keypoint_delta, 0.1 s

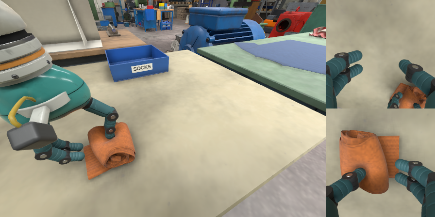R -137 200 126, 8 100 5, -83 10 -55, 43, tips 0 -31 145, 12 29 147, -12 29 147. L -310 142 148, 0 100 0, 59 0 81, 54, tips 0 36 145, 12 -35 147, -12 -35 147. Base. Head -28 42. Camera 242, 0 67 74, 100 0 0

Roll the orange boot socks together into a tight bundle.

R500497501504500500496500495t500499501i500501500m500501500 L500500500t500500500i500500500m500500500 B500500500
